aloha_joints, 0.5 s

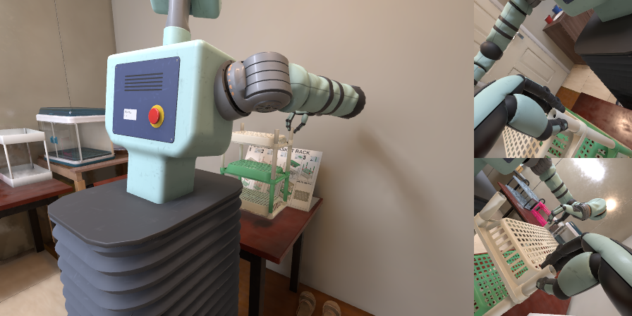R joints 81 45 -57 53 -77 113 56, 551 -126 1001, -18 36 -91, -37 84 40, 10, tips 14 26 104, 21 49 105, 6 48 105. L joints 72 64 -49 109 -83 90 100, 408 123 1008, -7 -9 -99, 37 92 -11, 8, tips 12 -28 104, 21 -47 105, 4 -50 105. Torso joints 221. Base. Camera -371 -466 1109, 81 54 -24, 56 -83 2
[1.256, 1.122, -0.860, 1.903, -1.444, 1.565, 1.740, 0.10, 0.012, -0.028, 0.104, 0.021, -0.047, 0.105, 0.004, -0.050, 0.105, 1.422, 0.779, -1.002, 0.932, -1.352, 1.972, 0.984, 0.13, 0.014, 0.026, 0.104, 0.021, 0.049, 0.105, 0.006, 0.048, 0.105, 0.221, 0.000, 0.000, 0.000]

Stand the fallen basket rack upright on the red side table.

[1.256, 1.121, -0.860, 1.903, -1.444, 1.566, 1.740, 0.00, 0.014, -0.050, 0.095, 0.018, -0.037, 0.100, 0.004, -0.037, 0.099, 1.421, 0.778, -1.000, 0.932, -1.349, 1.972, 0.984, 0.00, 0.016, 0.047, 0.096, 0.017, 0.034, 0.099, 0.005, 0.039, 0.100, 0.222, 0.000, 0.005, 0.004]
